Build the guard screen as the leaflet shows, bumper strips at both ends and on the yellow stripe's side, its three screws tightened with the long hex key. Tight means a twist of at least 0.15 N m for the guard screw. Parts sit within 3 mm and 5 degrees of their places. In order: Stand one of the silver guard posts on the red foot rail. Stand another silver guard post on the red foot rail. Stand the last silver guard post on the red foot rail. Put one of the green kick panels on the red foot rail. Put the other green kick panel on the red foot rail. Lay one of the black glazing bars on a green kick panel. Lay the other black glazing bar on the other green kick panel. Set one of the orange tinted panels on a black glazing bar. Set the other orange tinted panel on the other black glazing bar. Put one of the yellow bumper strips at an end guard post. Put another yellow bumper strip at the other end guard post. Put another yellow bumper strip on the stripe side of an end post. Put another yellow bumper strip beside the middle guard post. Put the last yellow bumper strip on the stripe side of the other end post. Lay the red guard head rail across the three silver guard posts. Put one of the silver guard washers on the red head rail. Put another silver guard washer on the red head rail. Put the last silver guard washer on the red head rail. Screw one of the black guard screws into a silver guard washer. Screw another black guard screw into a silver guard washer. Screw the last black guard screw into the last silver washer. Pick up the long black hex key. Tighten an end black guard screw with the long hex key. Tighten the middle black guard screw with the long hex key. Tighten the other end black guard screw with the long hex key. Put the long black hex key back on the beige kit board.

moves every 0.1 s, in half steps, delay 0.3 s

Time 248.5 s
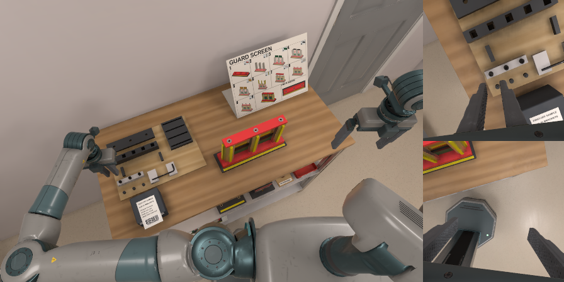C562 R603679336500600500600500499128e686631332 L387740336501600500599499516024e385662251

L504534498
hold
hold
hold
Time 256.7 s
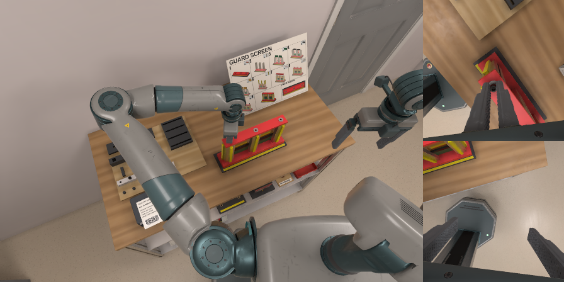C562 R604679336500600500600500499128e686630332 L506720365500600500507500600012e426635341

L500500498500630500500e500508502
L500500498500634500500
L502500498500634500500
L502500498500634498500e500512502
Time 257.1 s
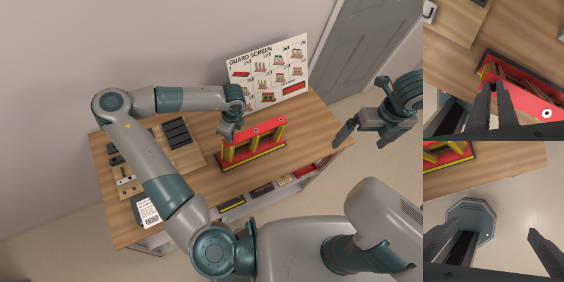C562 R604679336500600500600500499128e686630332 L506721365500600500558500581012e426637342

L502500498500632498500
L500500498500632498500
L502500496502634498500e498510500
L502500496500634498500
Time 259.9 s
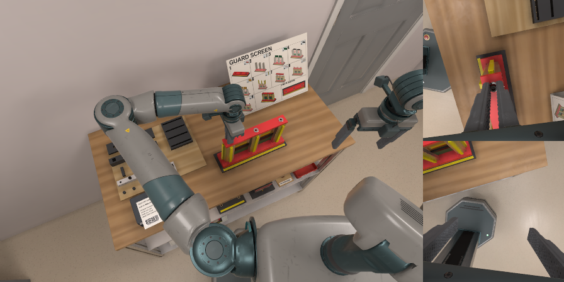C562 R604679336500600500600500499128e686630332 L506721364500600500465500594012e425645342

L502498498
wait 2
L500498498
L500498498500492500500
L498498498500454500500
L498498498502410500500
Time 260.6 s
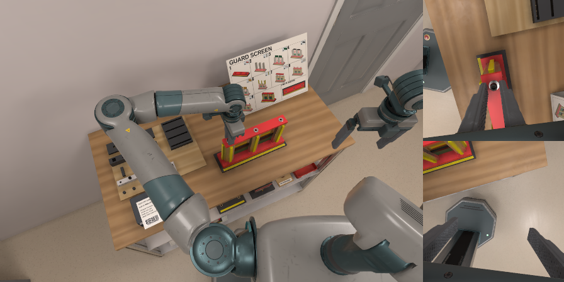C562 R604679336500600500600500499128e686630332 L506721365500600500465500594022e425645342

L500498498502380500500e500494500
L500498498500370500500
L500498498500368500500
L500500498500366500500e504494502
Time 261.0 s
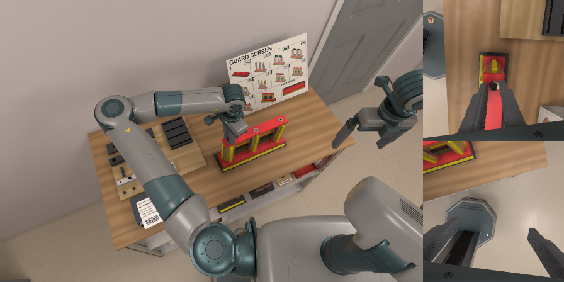C562 R604679336500600500600500499128e686630332 L506721365500600500435500576022e425645342

L500500498500366500500
L500498498500366500500
L500498498500366500500e500494500
L500498498502368500500
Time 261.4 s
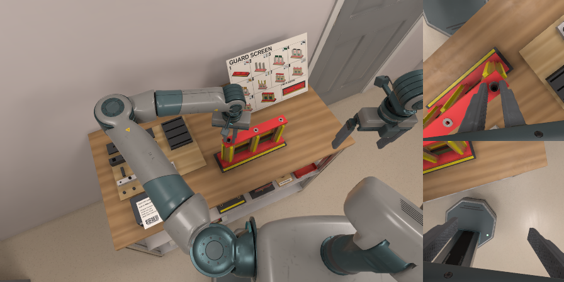C562 R604679336500600500600500499128e686630332 L506721365499600500400499503022e425644342

L500498498502368500500
L500498496500368500500e502492500
L500498496500366498500
L500498498500366500500
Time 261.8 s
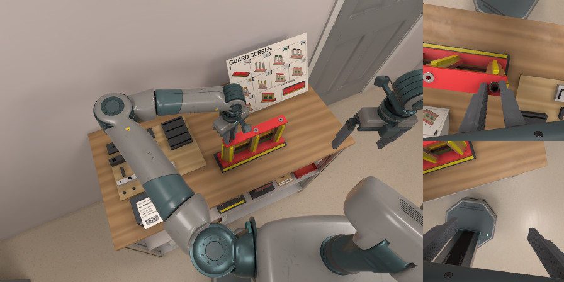C562 R604679336500600500600500499128e686630332 L506721365499600500431499428022e425642342

L500498498500366500500e500496500
L500498498500366500500
L500498498502366500500e502492500
L500498498502368500500
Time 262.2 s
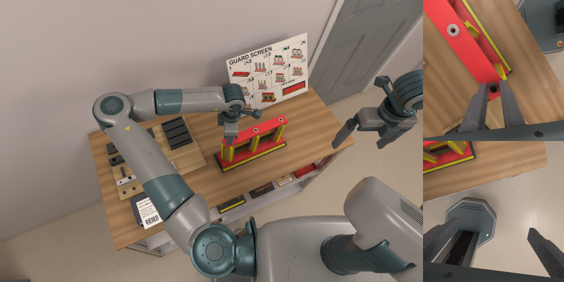C562 R604679336500600500600500499128e686630332 L506721364500600499507499400022e425641342

L500498498500368500500e502490500
L500498498500368500500
L500498498500366500500
L500500498500366500500e506492502
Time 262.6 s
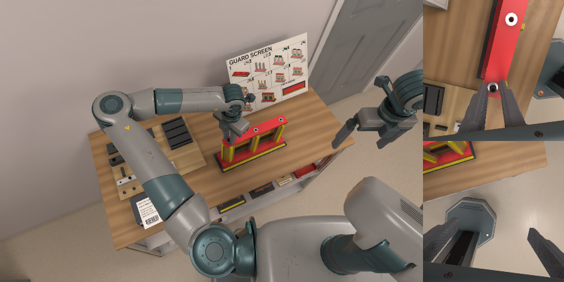C562 R604679336500600500600500499128e686630332 L506721365500600500579500438022e425640342

L500498498500366500500
L500498498500366500500
L500498496500366500500
L500500496500368500500e506490502
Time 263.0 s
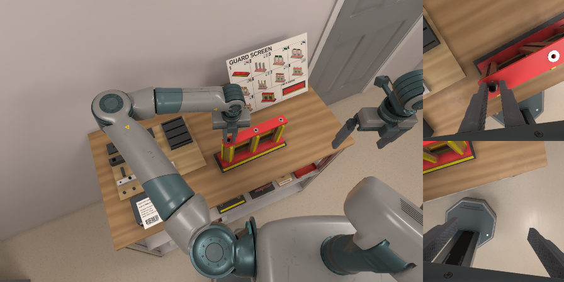C562 R604679336500600500600500499128e686630332 L506721365500600500598500517022e426638342

L498500498500368500500
L500498498500374500500
L500496498500412500500
hold
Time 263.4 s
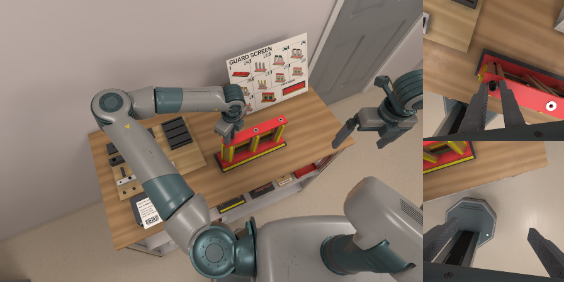C562 R604679336500600500600500499128e686630332 L506721365500600500553500585022e426637342

hold
L500500498500498500478
hold
hold
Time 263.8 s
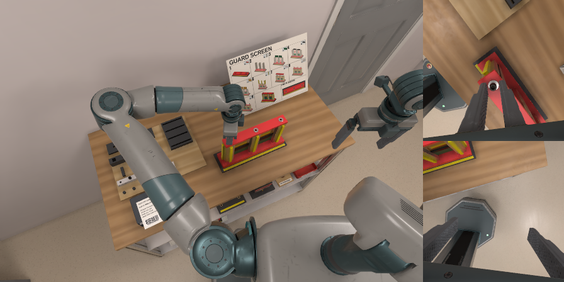C562 R604679336500600500600500499128e686630332 L506721365500600500507500600022e426636341

hold
L500500498500508500500
L500500498500546500500
L500500498500590500500e502504502
L500500498500622500500
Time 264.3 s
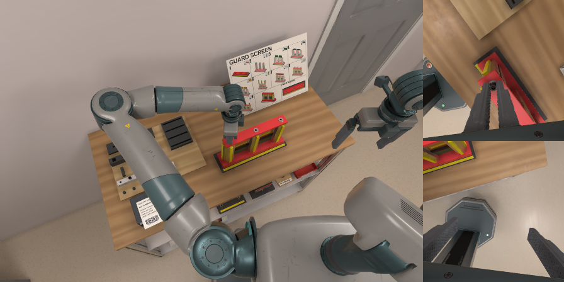C562 R604679336500600500600500499128e686630332 L506721365500600500507500600012e426636342

L500500498500632500500
L500500498500634500500e498508502
L500500498502634500500
L500500498502634500500
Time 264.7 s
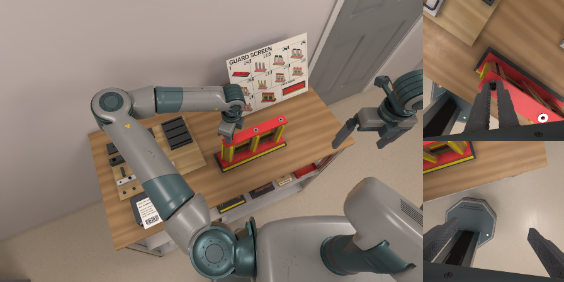C562 R604679336500600500600500499128e686631332 L506721364500600500549500587012e426636342

L500500498502634500500e500512502
L500500500500634500500
L500500500500634498500
L500500500500634498500e498510500
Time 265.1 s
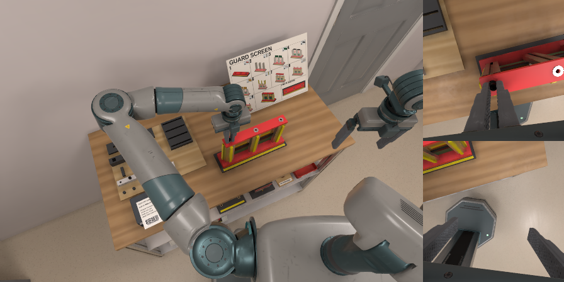C562 R604679336500600500600500499128e686630332 L506721364500600500598500521012e426638342

L500500498500632498500
L502500498500632500500
L502500498500634500500e502508504
L502500498500634500500
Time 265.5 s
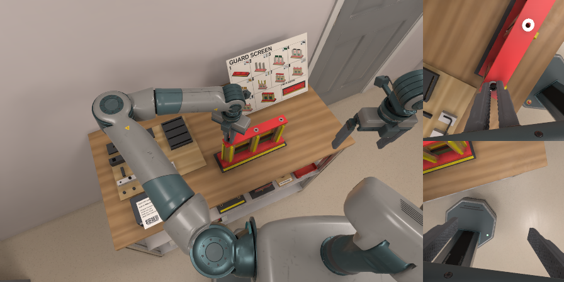C562 R604679336500600500600500499128e686631332 L506721364500600500581500442012e425640342

L502500498500634498500
L502500498500634498500e502508502
L500500498500634498500
L500500498500634500500
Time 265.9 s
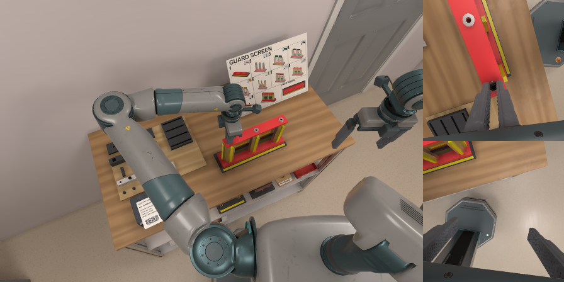C562 R604679336500600500600500499128e686630332 L506721365500600499511500401012e426641342

L500500498502632500500e502506502
L500500498502632500500
L500500498500634500500
L500500498500634500500
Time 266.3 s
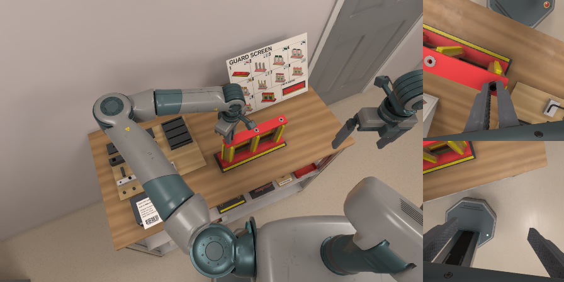C562 R604679336500600500600500499128e686630332 L506721364500600499433499425012e425642342

L500500498500634500500e500510502
L500500498500632500500
L502500498500634500500e500504502
L502500498500634500500
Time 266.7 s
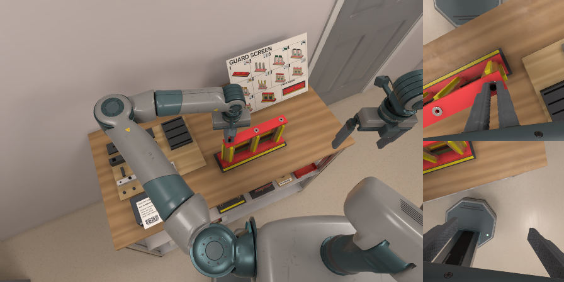C562 R604679336500600500600500499128e686630332 L506721365500600500400500499012e425644342

L500500498500626500500
L500500496500586500500e498502500
L500500498500542500500
hold
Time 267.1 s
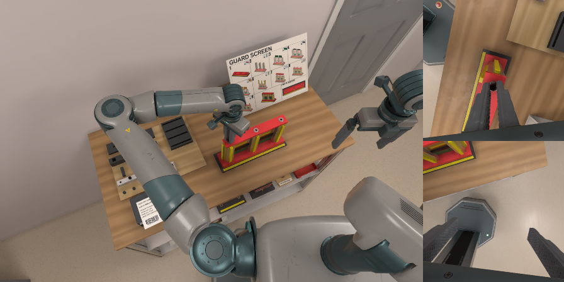C562 R604679336500600500600500499128e686630332 L506721365500600500433500574012e425645342

hold
hold
L500500496502500500510
hold
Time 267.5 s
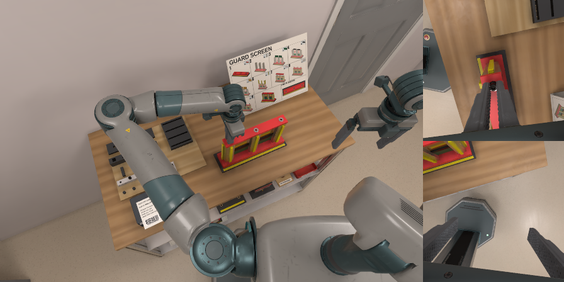C562 R604679336500600500600500499128e686630332 L506721365500600500465500594012e425645342

L500498498500492500500
L500498498500454500500
L500498498500410500500
L500498498500380500500e498498500
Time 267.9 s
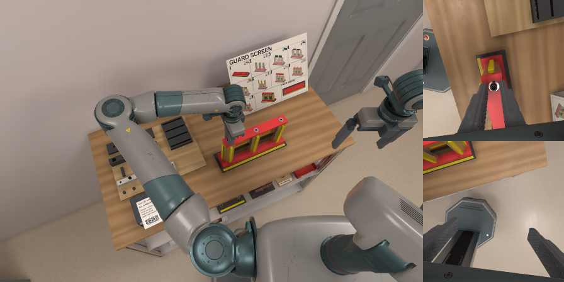C562 R604679336500600500600500499128e686630332 L506721364499600500465499594022e425645342

L500498498500370500500
L500498498500366500500e500492500
L500498498500366500500
L500498498502366500500
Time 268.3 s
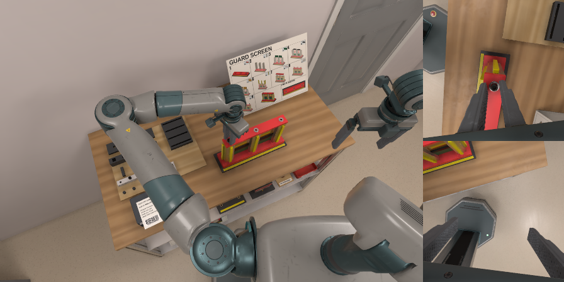C562 R604679336500600500600500499128e686630332 L506721365499600500428500569022e425645342

L500498498502366500500e500494500
L500498498500368500500
L500498498500368498500
L500498496500366500500e500494500
